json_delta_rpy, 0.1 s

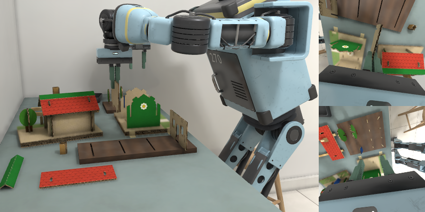R 390 -255 187, -1 -1 -100, -100 0 1, 47. L 540 80 167, 0 0 -100, 100 0 0, 3. Base. Camera 695 1144 361, -27 -93 -24, -96 28 1

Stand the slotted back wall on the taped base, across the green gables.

{"left": {"position": {"x": -11.4, "y": -20.7, "z": 8.9}, "grip": 0.01}}
